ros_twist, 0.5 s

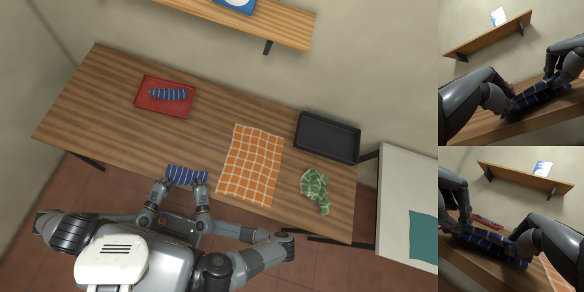R 386 -47 46, 59 44 -67, 70 12 70, 0, tips 16 37 124, 24 50 125, 6 47 124, -14 42 56. L 349 60 49, 70 -23 -67, -71 -13 -69, 0, tips 16 -36 124, 24 -49 124, 6 -47 124, -14 -43 56. Base. Camera 201 -104 1146, 35 0 -94, 30 -95 11

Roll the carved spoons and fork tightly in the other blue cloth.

right_twist: {linear: {x: -0.016, y: -0.002, z: -0.006}, angular: {x: 0.01, y: -0.03, z: 0.03}}
right_gripper: {position: 0.000}
right_thumb: {thumb_x: 0.000, thumb_y: 0.000, thumb_z: 0.000}
right_index: {index_x: 0.000, index_y: 0.000, index_z: 0.000}
right_middle: {middle_x: 0.000, middle_y: 0.000, middle_z: 0.000}
right_ring: {ring_x: 0.000, ring_y: 0.000, ring_z: 0.000}
left_twist: {linear: {x: -0.017, y: -0.004, z: -0.005}, angular: {x: 0.01, y: -0.04, z: 0.04}}
left_gripper: {position: 0.000}
left_thumb: {thumb_x: 0.000, thumb_y: 0.000, thumb_z: 0.000}
left_index: {index_x: 0.000, index_y: 0.000, index_z: 0.000}
left_middle: {middle_x: 0.000, middle_y: 0.000, middle_z: 0.000}
left_ring: {ring_x: 0.000, ring_y: 0.000, ring_z: 0.000}
cmd_vel: {linear: {x: 0.000, y: 0.000}, angular: {z: 0.000}}
